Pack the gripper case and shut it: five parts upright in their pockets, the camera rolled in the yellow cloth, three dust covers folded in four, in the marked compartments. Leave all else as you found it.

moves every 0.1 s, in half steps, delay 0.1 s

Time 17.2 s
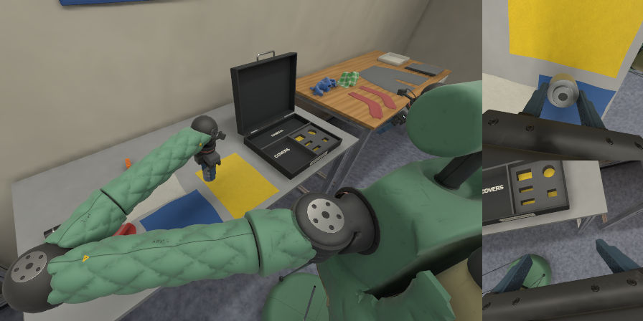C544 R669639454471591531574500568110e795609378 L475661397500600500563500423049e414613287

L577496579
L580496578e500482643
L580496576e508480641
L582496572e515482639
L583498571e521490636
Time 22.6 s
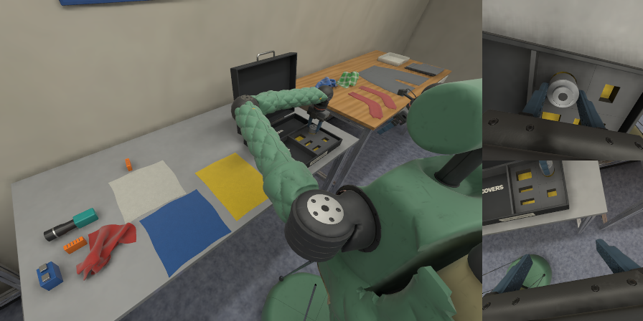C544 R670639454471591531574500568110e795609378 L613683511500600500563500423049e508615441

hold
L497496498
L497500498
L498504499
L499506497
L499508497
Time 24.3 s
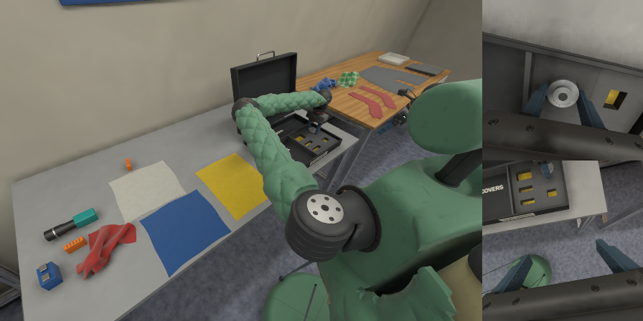C544 R670639454471591531574500568110e795609378 L613688511500600500563500423058e508617441

L498496499
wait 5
L499484497
L499468497
L498444496
L494426494
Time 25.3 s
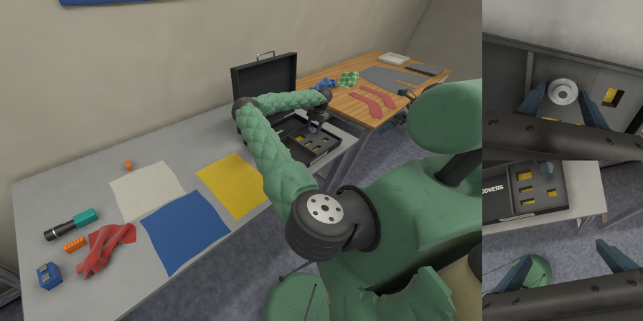C544 R670639454471591531574500568110e795609378 L613684511500600500563500423058e508614441

L484414487500498500500
L469418475500496500500
L446438455500492500500e447468479
L425462439500486500500e423480469
L413480432500484500500e414494463
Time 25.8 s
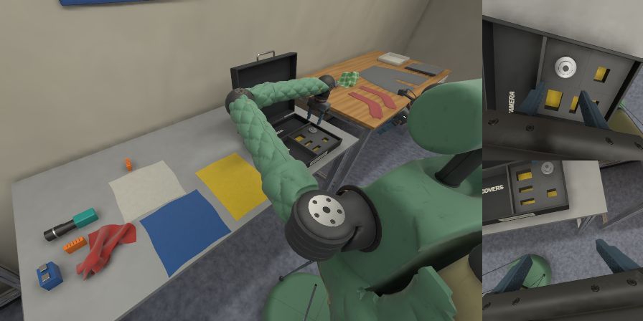C544 R670639454471591531573500568110e795609378 L605666504500600500567500425058e494604435

L408490428500482500500e415496459
L411496428498484499500
L413496429498484499497
L412492431499484502500
L409494427499484502500
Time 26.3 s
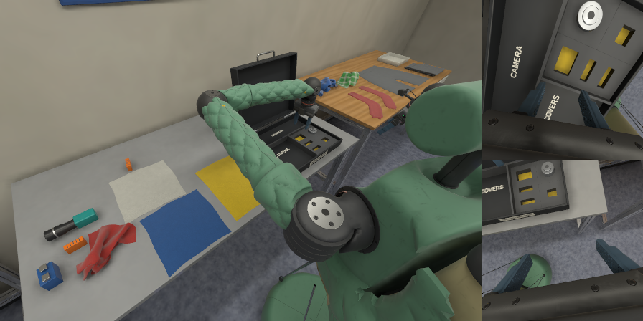C544 R670639454471591531574500568110e795610378 L582664486500600501577500436056e469603421

L411496428498484499500
L410496429498484499500
L410496429497484501500e426498430
Re497496508 L410494429499484502500
L411494428500484500500
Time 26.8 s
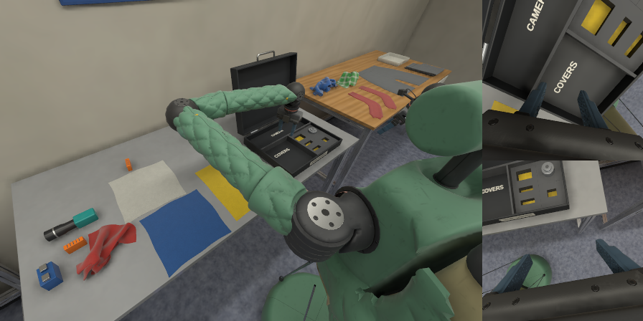C544 R670639454471591531573500568110e795610378 L558663468500600500586500448055e447602402

L411494428500484500500
L411498428498484499500
L408494428497484501497
L410494429499484502497
L411494428500484500500
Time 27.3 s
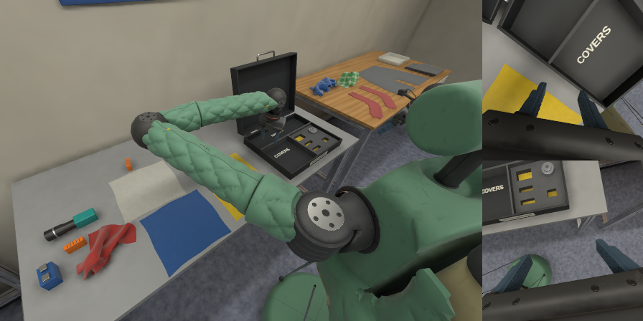C544 R670639454471591531573500568110e795610378 L535662450500600500592500461055e429604376

L410496425500484500500e448508392
L412496426500484500500e453504388
L414496427499484502500e457504386
L417496427497486501500
L413494424498484499500
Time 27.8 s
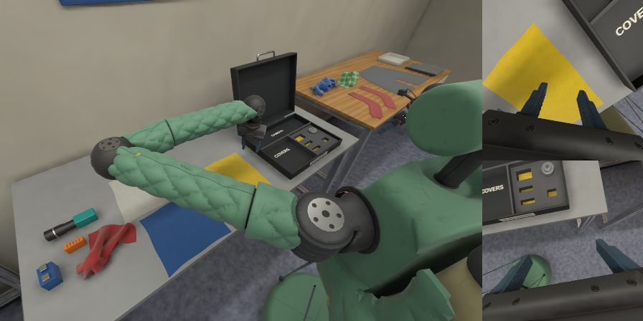C544 R670639454471591531574500568110e795610378 L514662433500600501596500474052e418605351

L413496422500484500500
L415496421500484500500
L427496426499486502500
L454498453499490502500
L485500483
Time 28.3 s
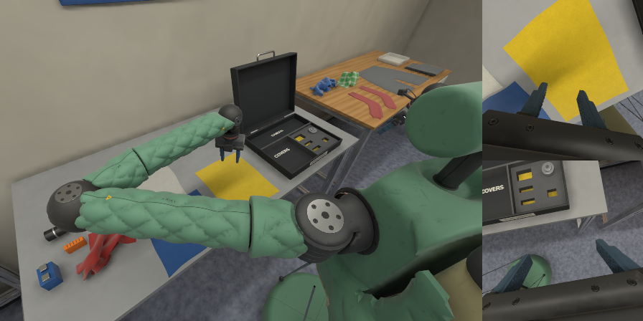C544 R670639454471591531574500568110e795610378 L491661412500600501599500488052e412610313

hold
L502498501
hold
hold
hold
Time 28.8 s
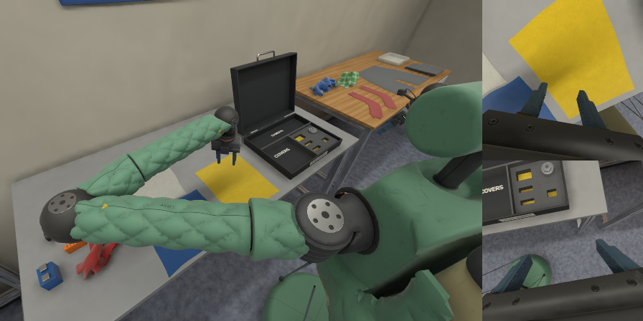C544 R670639455471591531573500568110e795610378 L490661412499600500599501489052e412610313

hold
L501498498
hold
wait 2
L468496465500494500500
L437496432500488500500
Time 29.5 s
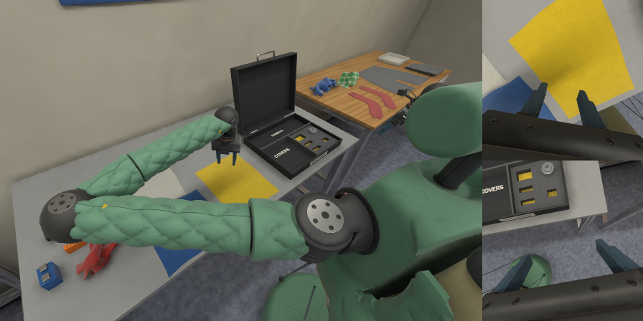C544 R670639454471591531574500568110e795610378 L490661411499600500599501489052e412611309

L420496414501484498500
L421496415501484498497
L423498417500484500500
L426500419499486502500
L428498417499486502500e539522382
